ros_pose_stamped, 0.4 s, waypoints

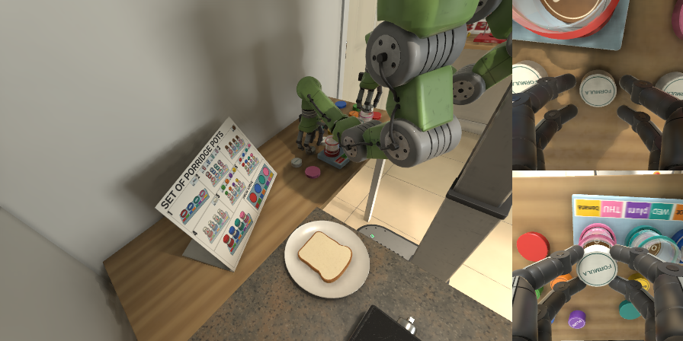R 318 -213 124, 0 0 -100, 0 100 0, 25, tips 19 -21 146, 18 20 146, -18 19 145, -18 -20 146. L 426 40 37, 0 0 -100, -1 100 0, 43, tips 19 29 147, 18 -30 147, -18 -30 147, -18 30 147. Base. Camera -73 696 673, 61 -43 -67, -69 -71 -17
right_pose: {position: {x: 0.3185, y: -0.2132, z: 0.1239}, orientation: {x: 0.000, y: -1.000, z: 0.000, w: 0.001}}
right_gripper: {position: 0.0247}
right_thumb: {thumb_x: 0.0190, thumb_y: -0.0206, thumb_z: 0.1456}
right_index: {index_x: 0.0184, index_y: 0.0202, index_z: 0.1457}
right_middle: {middle_x: -0.0184, middle_y: 0.0191, middle_z: 0.1455}
right_ring: {ring_x: -0.0184, ring_y: -0.0205, ring_z: 0.1458}
left_pose: {position: {x: 0.4255, y: 0.0398, z: 0.0374}, orientation: {x: 0.005, y: -1.000, z: -0.002, w: 0.000}}
left_gripper: {position: 0.0432}
left_thumb: {thumb_x: 0.0189, thumb_y: 0.0294, thumb_z: 0.1467}
left_index: {index_x: 0.0184, index_y: -0.0298, index_z: 0.1465}
left_middle: {middle_x: -0.0184, middle_y: -0.0297, middle_z: 0.1466}
left_ring: {ring_x: -0.0184, ring_y: 0.0302, ring_z: 0.1469}
base: {forward: 0.0000, left: 0.0000, turn_left: 0.000}

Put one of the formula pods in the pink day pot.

right_pose: {position: {x: 0.3185, y: -0.2132, z: 0.1099}, orientation: {x: 0.001, y: -1.000, z: 0.005, w: 0.005}}
right_gripper: {position: 0.0280}
right_thumb: {thumb_x: 0.0189, thumb_y: -0.0227, thumb_z: 0.1458}
right_index: {index_x: 0.0184, index_y: 0.0224, index_z: 0.1460}
right_middle: {middle_x: -0.0184, middle_y: 0.0213, middle_z: 0.1456}
right_ring: {ring_x: -0.0184, ring_y: -0.0227, ring_z: 0.1461}
left_pose: {position: {x: 0.4255, y: 0.0398, z: 0.0214}, orientation: {x: -0.001, y: -1.000, z: -0.001, w: 0.000}}
left_gripper: {position: 0.0283}
left_thumb: {thumb_x: 0.0182, thumb_y: 0.0210, thumb_z: 0.1467}
left_index: {index_x: 0.0184, index_y: -0.0218, index_z: 0.1465}
left_middle: {middle_x: -0.0184, middle_y: -0.0218, middle_z: 0.1465}
left_ring: {ring_x: -0.0184, ring_y: 0.0213, ring_z: 0.1469}
base: {forward: 0.0002, left: 0.0001, turn_left: 0.000}
